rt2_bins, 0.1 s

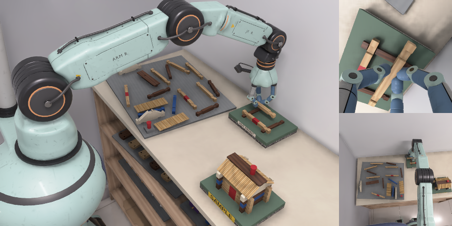R 682 -74 72, 4 0 -100, 100 -2 4, 7, tips 0 -16 147, 6 7 144, -6 7 144. Base. Camera -150 -731 828, 44 65 -63, 83 -56 0

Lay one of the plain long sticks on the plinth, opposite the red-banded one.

0 132 122 124 128 128 128 255 128 128 128 128 128 128 128 128 128 128 128 128
